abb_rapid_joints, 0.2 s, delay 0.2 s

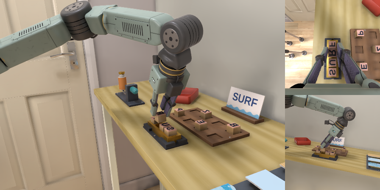R joints 15 112 108 75 76 109 -157, 651 -345 78, 15 51 -85, 96 -28 0, 25. Torso joints 618. Camera 247 -811 303, 57 77 -28, 79 -61 -7
MoveAbsJ [14.7,111.7,108.4,75.3,76.3,108.5,-156.6], vmax, fine, tool0;
g_MoveTo 24.8;
Set_torso [618.3];

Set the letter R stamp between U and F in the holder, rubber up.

MoveAbsJ [14.8,110.2,109.3,75.9,77.1,107.1,-157.4], vmax, fine, tool0;
g_MoveTo 16.8;
